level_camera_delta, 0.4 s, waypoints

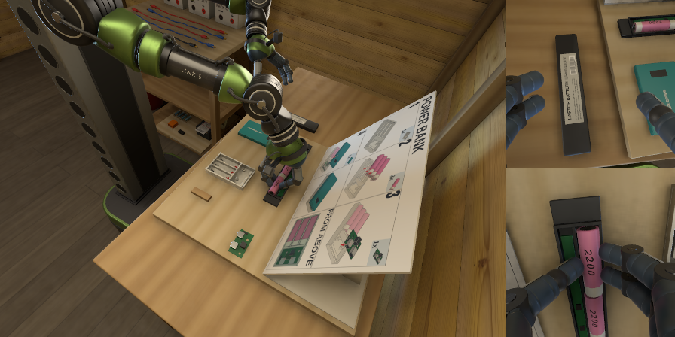R 106 513 382, 0 100 0, -87 0 49, 13, tips 0 -14 145, 12 15 147, -12 16 147. L 111 435 690, 53 71 -46, -66 0 -76, 80, tips 0 49 145, 12 -48 146, -12 -48 147. Base. Camera 555, 6 77 63, 100 -8 0

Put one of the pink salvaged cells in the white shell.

R498486500500501500487t500504498i500494498m500495498 L500500500500500500499t500500500i500500500m500500500 B500500500
